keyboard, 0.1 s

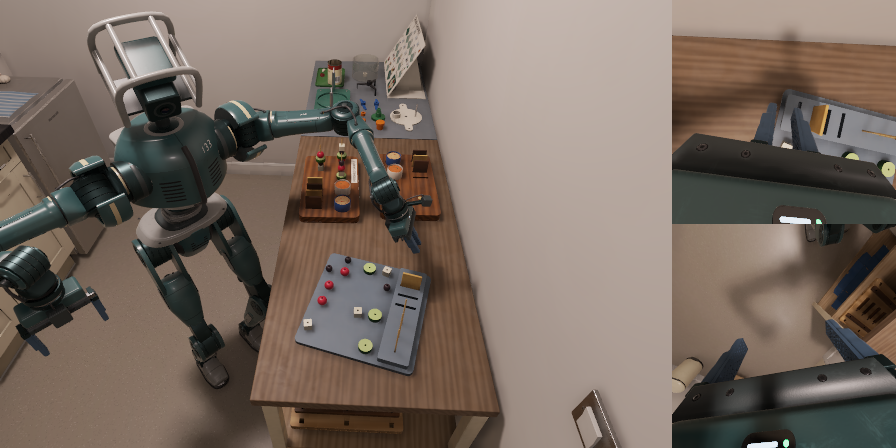R -545 778 474, 0 100 0, 72 0 69, 110. L 234 882 820, 48 87 -13, -26 1 -96, 22. Base. Camera 1011, 0 70 72, 100 0 0

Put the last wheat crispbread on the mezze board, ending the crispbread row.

L> a4 f2 s21 e1
